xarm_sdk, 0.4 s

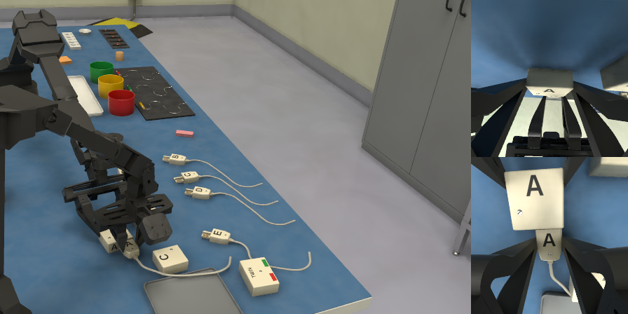R 297 -235 24, -5 9 -99, 95 30 -2, 29. L 266 -170 26, 20 -71 -68, 96 27 0, 54. Camera 172 -1126 751, 30 82 -49, 95 -29 10
right.set_servo_cartesian([297.0, -234.8, 23.8, -178.9, -5.9, 107.2])
right.set_gripper_position(372)
left.set_servo_cartesian([266.2, -170.5, 25.9, -179.9, 47.5, 106.0])
left.set_gripper_position(693)

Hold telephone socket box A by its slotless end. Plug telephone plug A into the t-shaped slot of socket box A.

right.set_servo_cartesian([297.3, -234.6, 23.7, -179.0, -6.0, 107.5])
right.set_gripper_position(591)
left.set_servo_cartesian([266.3, -169.0, 22.9, -179.7, 47.0, 106.4])
left.set_gripper_position(850)
